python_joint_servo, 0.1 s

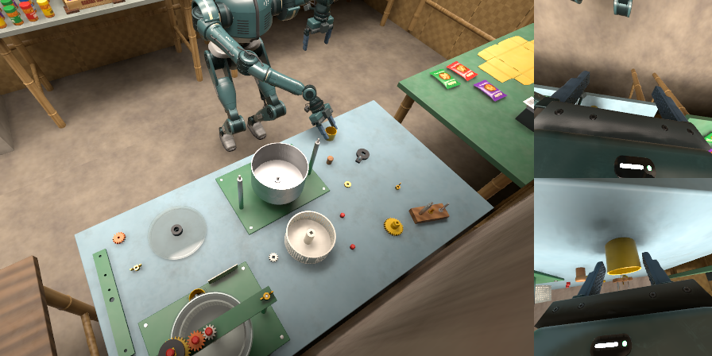R joints 79 -11 -99 33 -118 37 -141, 703 96 36, 66 26 -70, -37 93 0, 65. L joints 120 51 -95 116 -64 98 -114, 369 193 260, 0 0 -100, 0 100 0, 110. Torso joints 255. Base. Camera 1353 -660 1061, -46 30 -84, 49 87 5
right.servo_j([1.376, -0.191, -1.728, 0.577, -2.056, 0.653, -2.459])
right.gripper.move(0.065)
left.servo_j([2.103, 0.884, -1.659, 2.022, -1.125, 1.714, -1.986])
left.gripper.move(0.110)
torso.move(0.255)
base.move(0.000, 0.000, 0.000)

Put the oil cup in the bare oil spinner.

right.servo_j([1.376, -0.191, -1.729, 0.576, -2.057, 0.653, -2.457])
right.gripper.move(0.063)
